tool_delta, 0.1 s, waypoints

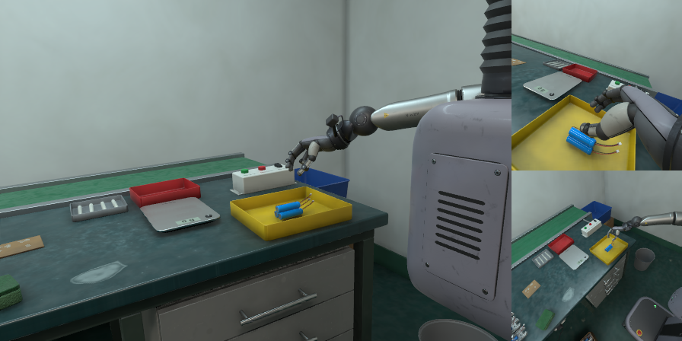R 90 209 892, -59 77 -22, -49 -14 86, 31, tips 13 17 105, 20 61 105, 5 61 105, -8 34 55. Camera 343, -1 23 97, 100 5 0

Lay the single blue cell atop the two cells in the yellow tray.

done
